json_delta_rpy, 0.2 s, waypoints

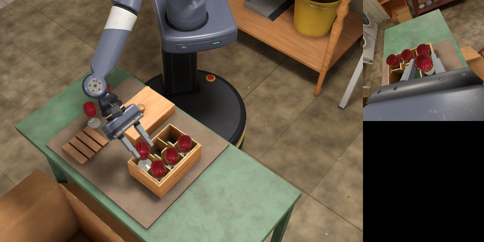R 641 -241 146, 62 46 -64, 60 -80 0, 42. Base. Camera 1408 -242 1260, -60 9 -79, 18 98 -2

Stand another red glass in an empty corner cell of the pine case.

{"arm": {"position": {"x": -0.3, "y": 0.2, "z": -25.0}, "rotation": {"roll": -0.1, "pitch": 0.0, "yaw": 0.0}, "grip": 0.30}, "base": {"forward": 0.0, "left": -0.2, "turn_left": 0.0}}
